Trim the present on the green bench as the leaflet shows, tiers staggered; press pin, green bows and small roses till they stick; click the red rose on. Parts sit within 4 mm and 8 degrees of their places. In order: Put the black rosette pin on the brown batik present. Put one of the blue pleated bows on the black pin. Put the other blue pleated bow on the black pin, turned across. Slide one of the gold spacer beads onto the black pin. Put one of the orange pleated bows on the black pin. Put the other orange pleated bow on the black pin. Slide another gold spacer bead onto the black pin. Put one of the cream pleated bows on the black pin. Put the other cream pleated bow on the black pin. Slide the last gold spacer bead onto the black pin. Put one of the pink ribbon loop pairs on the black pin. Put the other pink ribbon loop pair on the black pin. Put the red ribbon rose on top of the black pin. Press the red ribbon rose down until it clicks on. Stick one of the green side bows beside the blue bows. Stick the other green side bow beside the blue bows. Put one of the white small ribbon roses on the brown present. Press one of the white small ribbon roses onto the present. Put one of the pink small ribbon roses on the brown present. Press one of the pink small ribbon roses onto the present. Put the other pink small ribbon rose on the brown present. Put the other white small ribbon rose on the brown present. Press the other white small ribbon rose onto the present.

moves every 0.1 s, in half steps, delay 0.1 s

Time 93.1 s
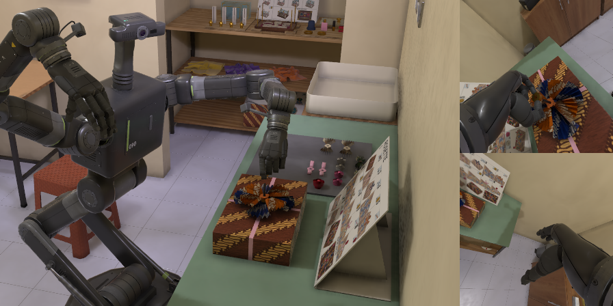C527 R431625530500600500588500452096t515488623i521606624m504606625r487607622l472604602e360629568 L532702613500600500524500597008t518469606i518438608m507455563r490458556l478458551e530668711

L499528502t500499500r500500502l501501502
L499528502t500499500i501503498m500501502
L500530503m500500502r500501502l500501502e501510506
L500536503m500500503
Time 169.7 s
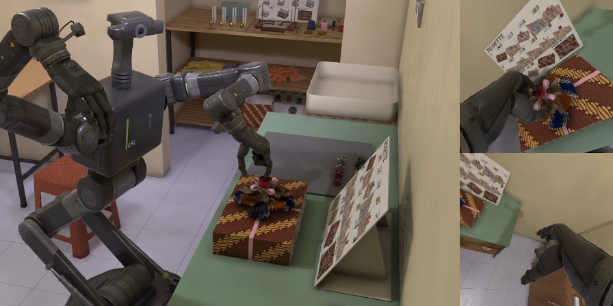C527 R430625530500600500588500452096t515488623i521606624m504606625r487607622l472604602e360629568 L524700615503600499403503524031t515484624i515421625m506456574r490460566l479461560e525657697

L500488503
L499488502i500505500
L499492502500500503500i499500500
L498500503i499497500e499494502
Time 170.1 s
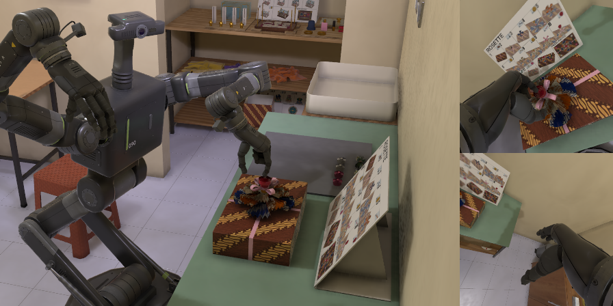C527 R431625530500600500588500452096t515488623i521606624m504606625r487607622l472604602e360629568 L524698615500600500403500524028t515484624i516426626m506456574r490460566l479461560e524656696

L500504503
L500506503
L500506503
hold
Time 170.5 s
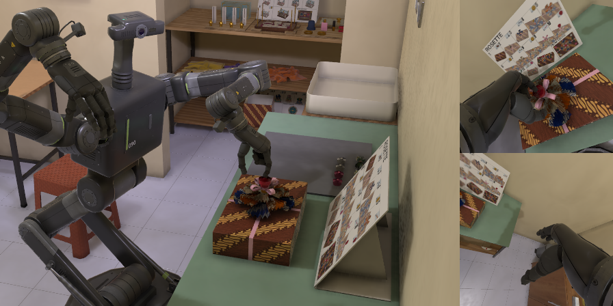C527 R431625530500600500588500452096t515488623i521606624m504606625r487607622l472604602e360629568 L523699615500600500403500524030t515484624i515423626m506456574r490460566l479461560e524655697

hold
L500494503
L502486504i500500499
L510476513
L524472528
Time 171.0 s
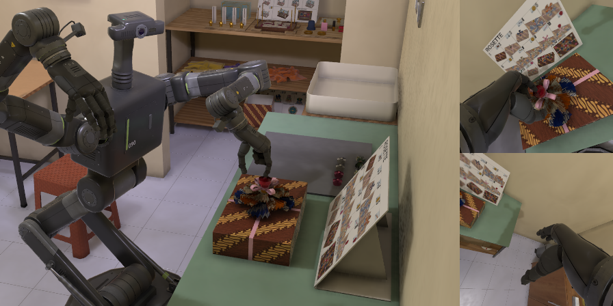C527 R431625530500600500588500452096t515488623i521606624m504606625r487607622l472604602e360629568 L524698615500600500403500524030t515484624i515423626m506456574r490460566l479461560e524655697

L547476551
L567484571
L587492588e519510594
L597496598e513508605
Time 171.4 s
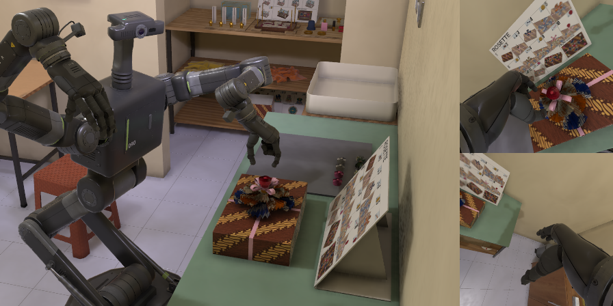C527 R431625530500600500588500452096t515488623i521606624m504606625r487607622l472604602e360629568 L532694623500600500403500524030t515484624i515423625m506456574r490460566l479461560e527655706

L599498602
L597498601
L600502600
L601506601e492520587
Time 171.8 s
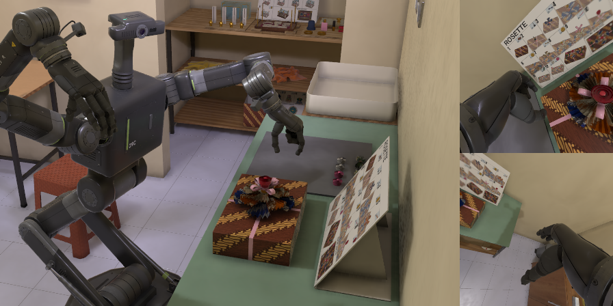C527 R431625530500600500588500452096t515488623i521606624m504606625r487607622l472604602e360629568 L551694642500600500403500524030t515484624i515423625m506456574r490460566l479461560e529658727

L601508601
L599508602
L599510602
L598512599e486518552
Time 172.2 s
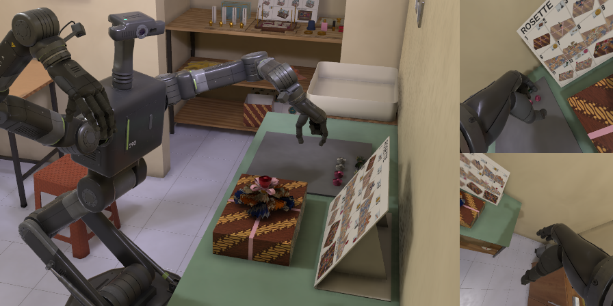C527 R431625530500600500588500452096t515488623i521606624m504606625r487607622l472604602e360629568 L572696662499600500403499524030t515484624i515423625m506456574r490460566l479461560e527662743

L600518600e486518545
L600520600e488518536
L598526599e491518526
L597530598
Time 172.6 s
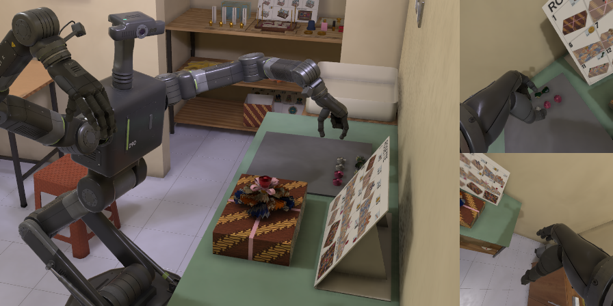C527 R431625530500600500588500452096t515488623i521606624m504606625r487607622l472604602e360629568 L591699681499600500403499524030t515484624i515423625m506456574r490460566l479461560e525666752

L593542595
L592552594
L586566585
L576576575
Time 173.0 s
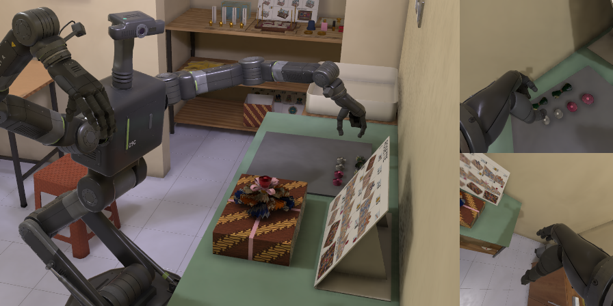C527 R431625530500600500588500452096t515488623i521606624m504606625r487607622l472604602e360629568 L610707700499600500403499524030t515484624i515423625m506456574r490460566l479461560e525671753

L556588555
L536586535
L516574515
L504552505e502518497
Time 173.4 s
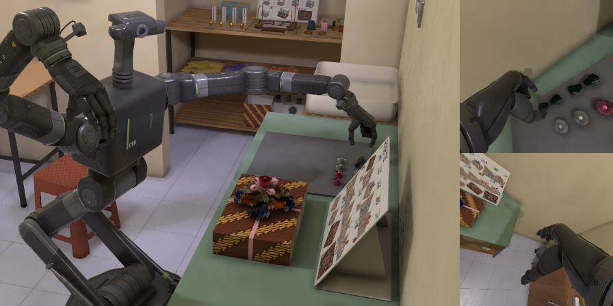C527 R431625530500600500588500452096t515488623i521606624m504606625r487607622l472604602e360629568 L623724712499600500403499524030t515484624i515423625m506456574r490460566l479461560e527678747

L498526499
L498508499
hold
hold
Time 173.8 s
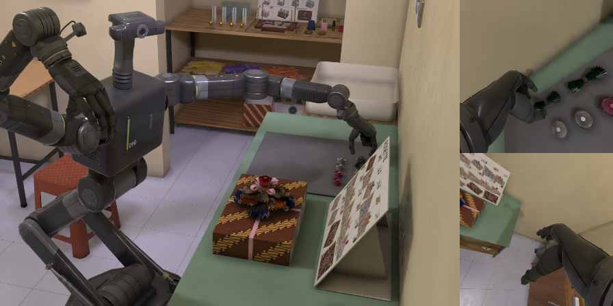C527 R431625530500600500588500452096t515488623i521606624m504606625r487607622l472604602e360629568 L624731713500600500403500524030t515484624i515423625m506456574r490460566l479461560e527680747

hold
L497510500t500494500i500505501
L496522499t500489500i500510501
L496530499t500495500i500506500
L497530500t500494499i501506499m500500499r500500499l500500499
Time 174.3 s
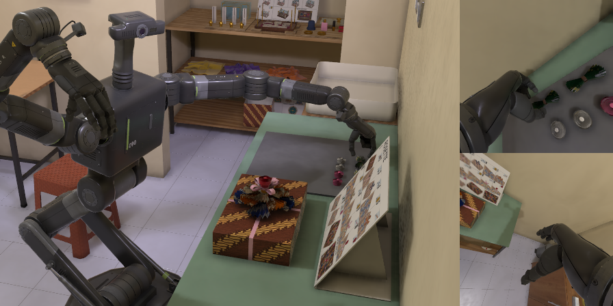C527 R431625530500600500588500452096t515488623i521606624m504606625r487607622l472604602e360629568 L623734713500600500403500524023t515479624i515427626m506456574r490460566l479461560e527682747

L497524500t500499500i500504500m500500501r499500500l501500500
L499516502t500497500m500500501r500500501
L499504502t500497500m500500501r500500501
L499500502t500496499i500505499m500500499r500500499
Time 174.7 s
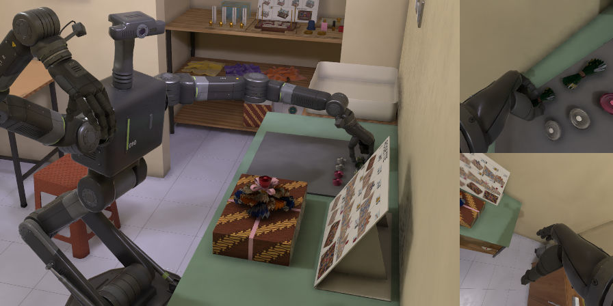C527 R431625530500600500588500452096t515488623i521606624m504606625r487607622l472604602e360629568 L623739713500600500403500524015t515475624i515433626m506456574r490460566l479461560e527684747

Lt500499500i500501500m499500500r500500499
hold
Lt500500501
Lt499496500i500506500
Lt500495500m501500500
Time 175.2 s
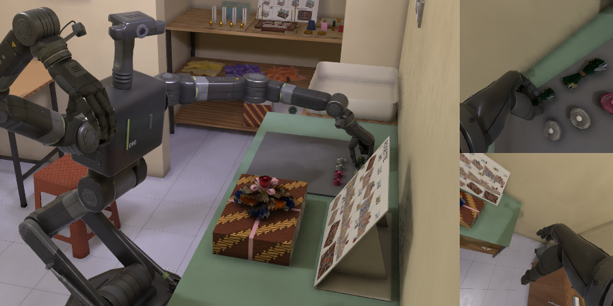C527 R431625530500600500588500452096t515488623i521606624m504606625r487607622l472604602e360629568 L623739713500600500403500524012t515473624i515435626m506456574r490460566l479461560e527684747

Lt500495500i501507500
Lt500496500i501506500
Lt500496500i501506500
Lt500497499i500504498
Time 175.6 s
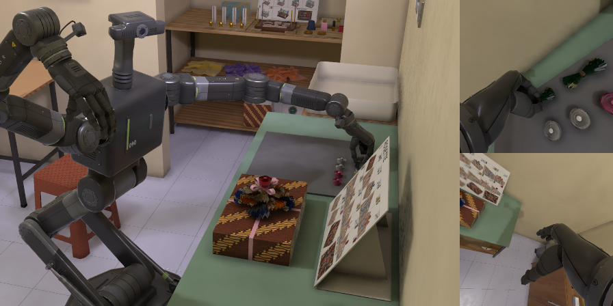C527 R431625530500600500588500452096t515488623i521606624m504606625r487607622l472604602e360629568 L623739713500600500403500524004t515468625i516441626m507456574r490460566l479461560e527684747

Lt501493498i501508497m500500498r500500499l500500498
Lt501489496i502512495m500500497r500500497l500500497
Lm500500497
Lt501488497i502513496m500500497r500500497l501500497
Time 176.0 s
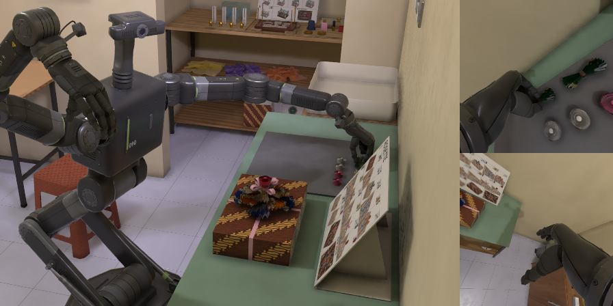C527 R431625530500600500588500452096t515488623i521606624m504606625r487607622l472604602e360629568 L623739713500600500403500524002t515467624i516443626m507456573r490460564l479461558e527684747

Lt501488497i502512496m500500497r500500497
Lm500500497l501499498
L497490500m500500497r500500497l500500498
L497476500
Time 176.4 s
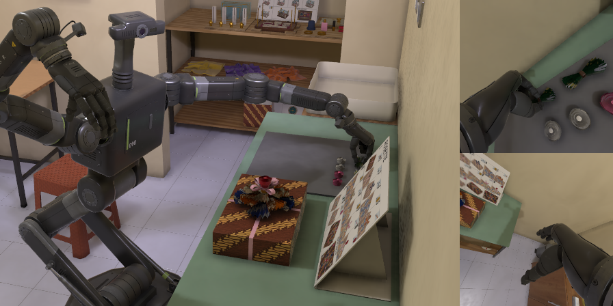C527 R431625530500600500588500452096t515488623i521606624m504606625r487607622l472604602e360629568 L623739713500600500403500524002t515467624i516443626m507456569r490460561l479461555e527684747

L497454498500504500500m500500497r500499497l500500498
L495434496500508500500
L490418487500514500500m500500497
L481404478500520500500r499499499l500499499e498460509
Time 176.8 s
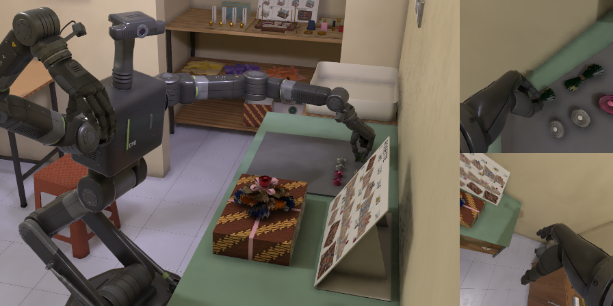C527 R431625530500600500588500452096t515488623i521606624m504606625r487607622l472604602e360629568 L623732712500600500403500526002t515467624i516443626m507456566r490460558l479460553e527681748

L471400463500524500500e496458509
L461404453500526500500m500499498r500499499l500499499e496462509
L453412439500528500500e496470505
L446426432500526500500e498474503
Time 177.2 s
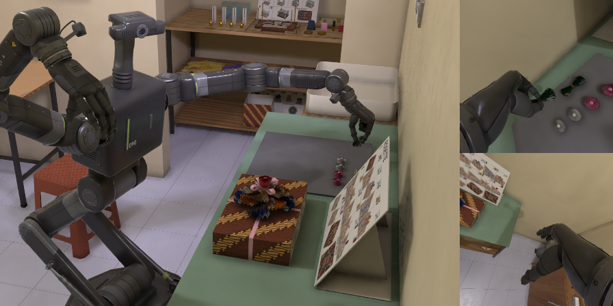C527 R431625530500600500588500452096t515488623i521606624m504606625r487607622l472604602e360629568 L618713705500600500409500541002t515467624i516443626m507456563r490459557l478459552e526674750

L442434424499526502500r500498499l500499499e500476497
L437444420499526502500e502480494
L434452415499528502500e503486490
L432460414500526500500e501486488
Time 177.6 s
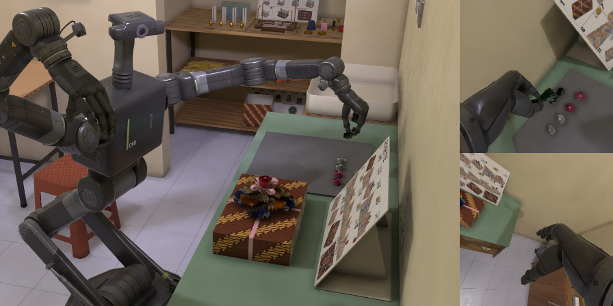C527 R431625530500600500588500452096t515488623i521606624m504606625r487607622l472604602e360629568 L607700691500600500417500556002t515467624i516443626m507455562r490457556l478458551e526669750

L432466414500526500500e503486482
L432470411499526502500e505486476
L432476411499526502500
L433480412499526502500
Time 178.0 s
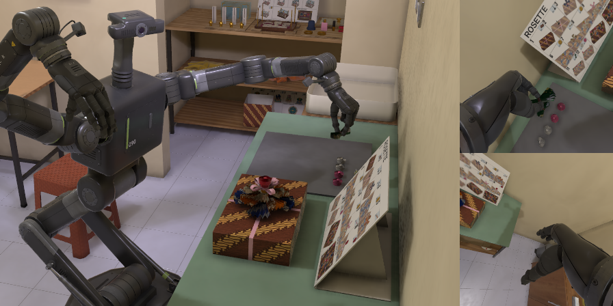C527 R431625530500600500588500452096t515488623i521606624m504606625r487607622l472604602e360629568 L593693674500600500429500570002t515467624i516443626m507455562r490457556l478458550e527666747

L432480411500526500500
L429486411500526500500
L429488411500528500500e508490456
L429490411499528502500e507490455
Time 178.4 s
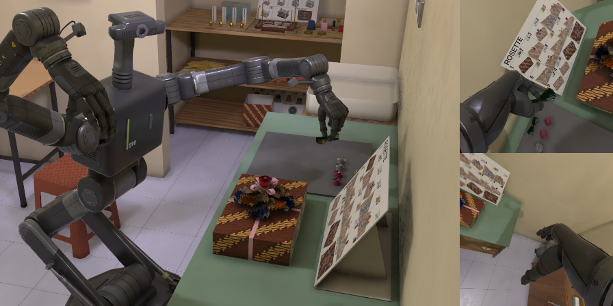C527 R431625530500600500588500452096t515488623i521606624m504606625r487607622l472604602e360629568 L582690658500600501441500581002t515467624i516443626m507455562r490457556l478458550e528665739

L430490410499526502500e506492449
L430494410499526502500e506494442
L430496410500526500500e503492440
L429496411498526499500
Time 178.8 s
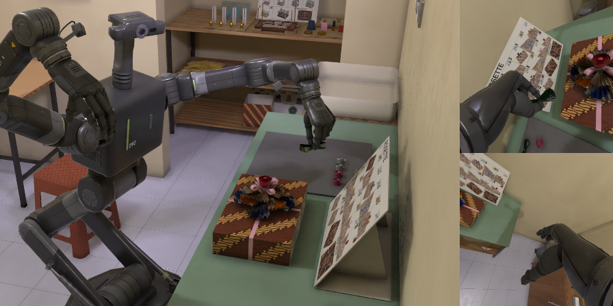C527 R431625530500600500588500452096t515488623i521606624m504606625r487607622l472604602e360629568 L566689637500600500459499591002t515467624i516443626m507455562r490457556l478458550e530663729

L431496413498526499500
L429502411499526502500
L429506411499526502500
L431510413499526502500e491502423
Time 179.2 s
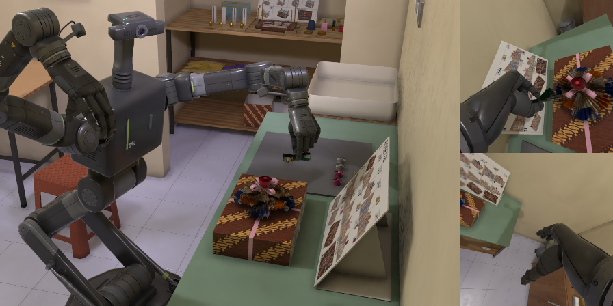C527 R431625530500600500588500452096t515488623i521606624m504606625r487607622l472604602e360629568 L552689619500600500476500597002t515467624i516443626m507455562r490457556l478458550e530663715

L432512414498526499500e486500422
L432516414498526499500e482504421
L431526415498526499500e479514422
L433536417500526500500e474520418
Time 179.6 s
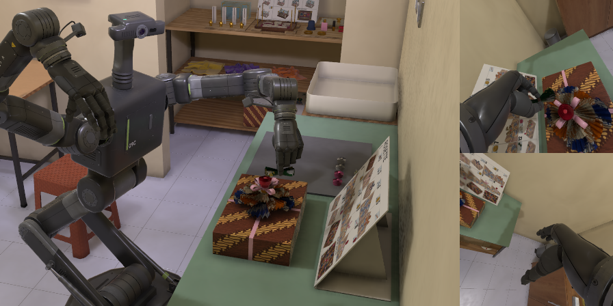C527 R431625530500600500588500452096t515488623i521606624m504606625r487607622l472604602e360629568 L539691601500600500494500600002t515467624i516443626m507455562r490457556l478458550e527663700

L441548423500526500500e472528421
L446564432500526500500e472538431
L459574449497526500500e478544446
L473576470497524500500
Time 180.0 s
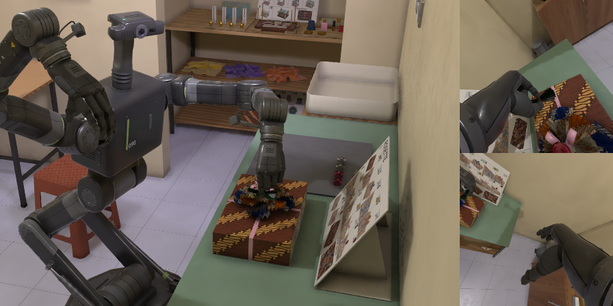C527 R431625530500600500588500452096t515488623i521606624m504606625r487607622l472604602e360629568 L526701585500600501512499599002t515467624i516443626m507455562r490457556l478458550e522668684

L485566486498516499500
L495550496498508499500
L497530500
L500514503
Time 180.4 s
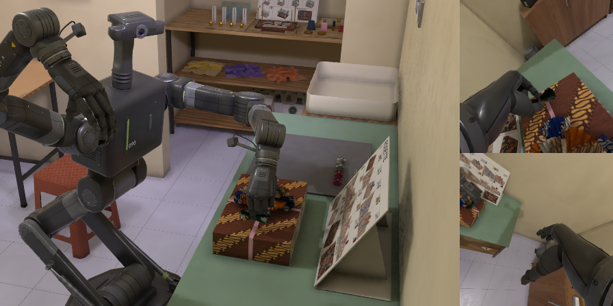C527 R431625530500600500588500452096t515488623i521606624m504606625r487607622l472604602e360629568 L523715581500600500524500597002t515467624i516443626m507455562r490457556l478458550e520676680

hold
L500498503
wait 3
L499496504
hold
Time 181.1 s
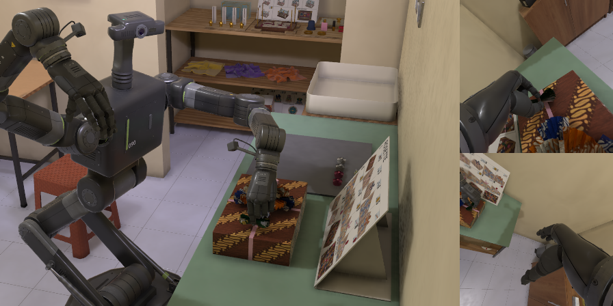C527 R431625530500600500588500452096t515488623i521606624m504606625r487607622l472604602e360629568 L523717581500600500524500597002t515467624i516443626m507455562r490457556l478458550e520678680

hold
hold
L499506502
L497514500t502488496
L497522500
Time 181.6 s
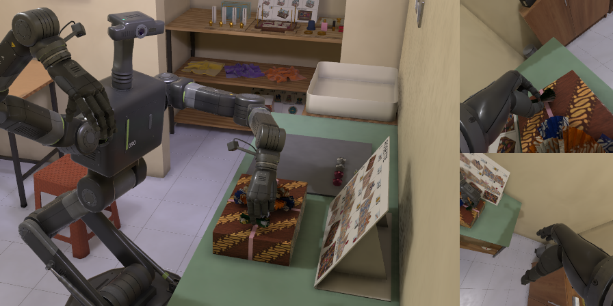C527 R431625530500600500588500452096t515488623i521606624m504606625r487607622l472604602e360629568 L523717581500600500524500597002t515467624i516443626m507455562r490457556l478458550e520678680

L499522502
L499518502
L499510502
hold
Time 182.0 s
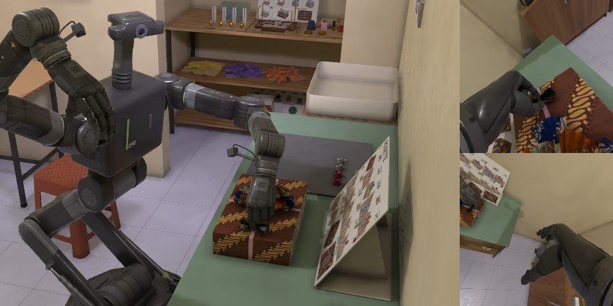C527 R431625530500600500588500452096t515488623i521606624m504606625r487607622l472604602e360629568 L523722580500600500524500597002t515466624i516443626m507455562r490457556l478458550e520681680

hold
hold
Lt501494498i501506498
Lt501500500i500501500
Lt500501500i500499500
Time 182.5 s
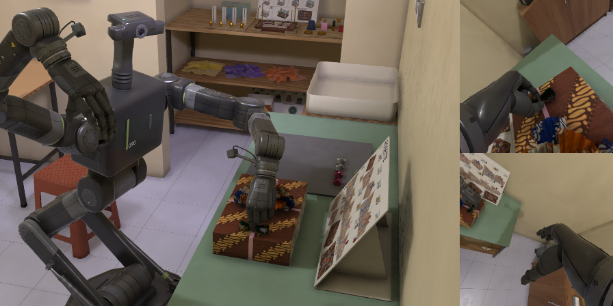C527 R431625530500600500588500452096t515488623i521606624m504606625r487607622l472604602e360629568 L522722580500600500524500597003t515467624i516443626m507455562r490457556l478458550e520681680

Lt500501500i500498500
Lt500502500i500498500
Lt500502500i500497500
Lt500506500i499493500m500501504r500502504l500501503
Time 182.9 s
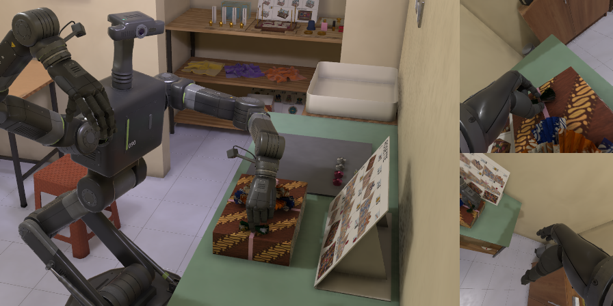C527 R431625530500600500588500452096t515488623i521606624m504606625r487607622l472604602e360629568 L522722580500600500524500597007t515469624i516441626m507455562r490457556l478458550e520681680

Lt500503500i499494499
Lt500501500m500501508r500502507l501502506
Lm499500505l500501503
L499494504
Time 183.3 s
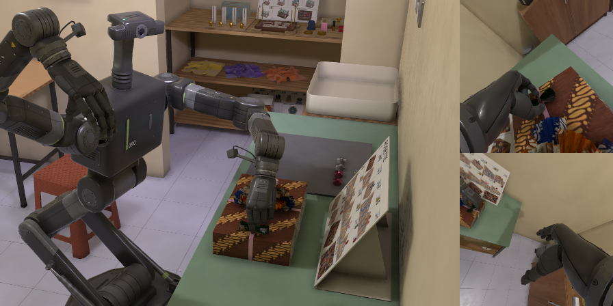C527 R431625530500600500588500452096t515488623i521606624m504606625r487607622l472604602e360629568 L522722580500600500524500597012t515473624i515435625m507456567r490459560l478460554e520681680

L499486504m500500502r500500502l500500502
L499478502m500500502r500500502
L498478496m500500502
L496484489m500500502r500500502l501500502
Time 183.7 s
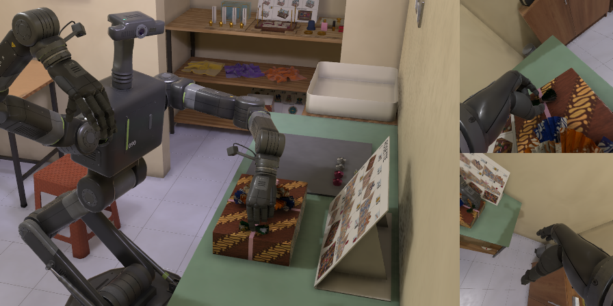C527 R431625530500600500588500452096t515488623i521606624m504606625r487607622l472604602e360629568 L523720580500600500524500597012t515472624i515434625m506456571r490459565l478460558e520680680

L493492482m500500502e485484476
L493498482m500500502e486484475
L496504489e490486483
L498506496
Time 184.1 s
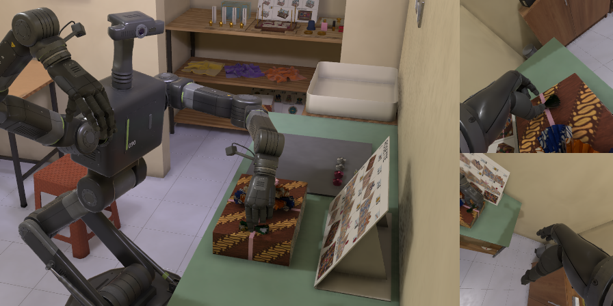C527 R431625530500600500588500452096t515488623i521606624m504606625r487607622l472604602e360629568 L521719577500600500524500597012t515472624i515434625m506457574r490459566l479460559e518677676

L499504502
hold
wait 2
L499494502
L499484502
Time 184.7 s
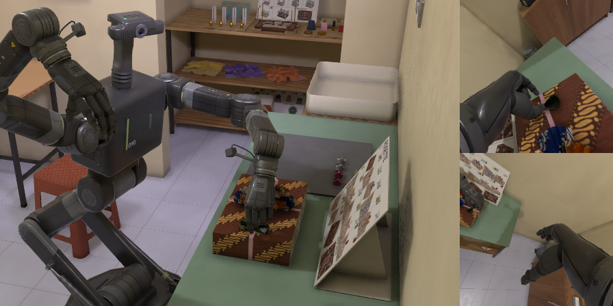C527 R431625530500600500588500452096t515488623i521606624m504606625r487607622l472604602e360629568 L521720576500600500524500597012t515472624i515434625m506457574r490459566l479460559e517677676

L502468504
L506452509500498500500
L516434522500490500500
L528424539500482500500
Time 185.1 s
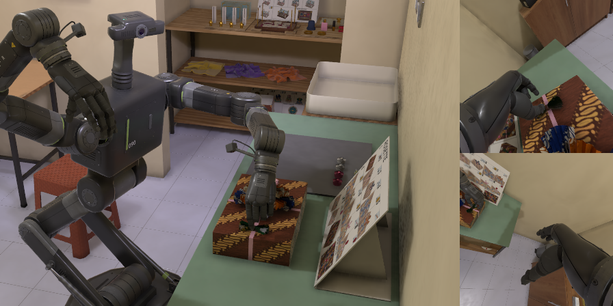C527 R431625530500600500588500452096t515488623i521606624m504606625r487607622l472604602e360629568 L522715577500600500523500597012t515472624i515434625m506457574r490459566l479460559e517674676

L550426563500472500500e530452560
L567436581500466500500e535456576
L579450595500464500500e535464589
L583462600500464500500e531478588
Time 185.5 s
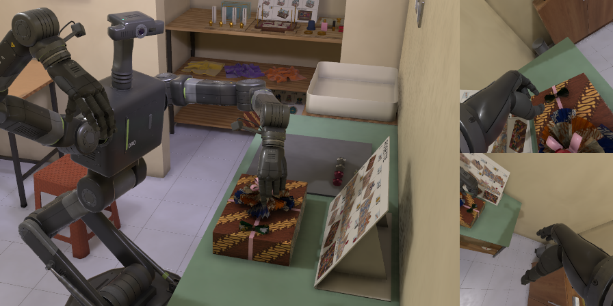C527 R431625530500600500588500452096t515488623i521606624m504606625r487607622l472604602e360629568 L531701587500600500507500600012t515472624i515434625m506457574r490459566l479460559e523666687

L586472602500464500500e525482589
L584480601500464500500e519484584
L586486602502464501500
L586492602502464501500
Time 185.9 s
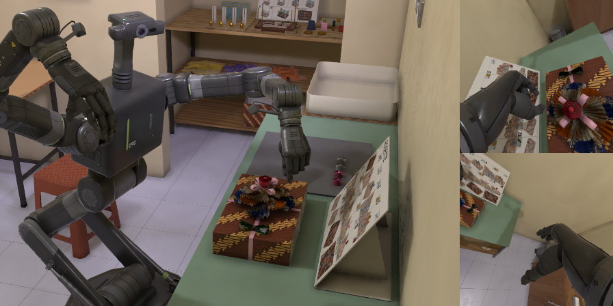C527 R431625530500600500588500452096t515488623i521606624m504606625r487607622l472604602e360629568 L548695606500600500482500598012t515472624i515434625m506457574r490459566l479460559e528662705

L586496602500464500500
L586498602500464500500e502500574
L586500602500464500500e500496563
L587502603500464500500e497496560
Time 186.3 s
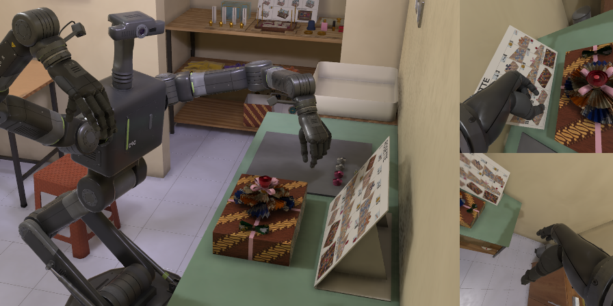C527 R431625530500600500588500452096t515488623i521606624m504606625r487607622l472604602e360629568 L565695626500600500458500591012t515472624i515434625m506457574r490459566l479460559e530662721

L586506602500464500500
L587512603501464498500
L586514602501464498500
L584520601500464500500
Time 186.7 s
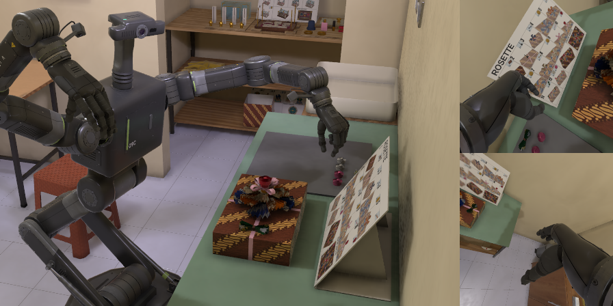C527 R431625530500600500588500452096t515488623i521606624m504606625r487607622l472604602e360629568 L583696646500600500437500577012t515472624i515434625m506457574r490459566l479460559e529662732

L584526601500464500500e496508529
L581534599500464500500
L578542596501464498500
L574556591501464498500
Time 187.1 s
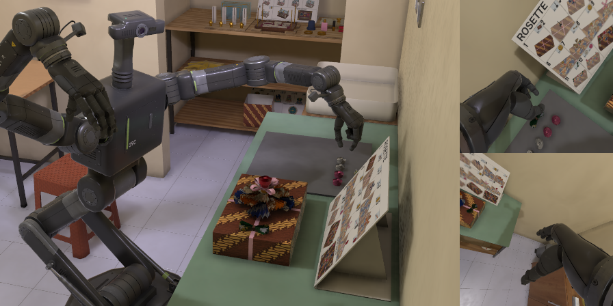C527 R431625530500600500588500452096t515488623i521606624m504606625r487607622l472604602e360628568 L600701666499600500420500560012t515472624i515434625m506457574r490459566l479460559e529665738

L569572582501464498500
L558586569500464500500
L540592550500466500500e502528497
L523584530501468498500e506528492
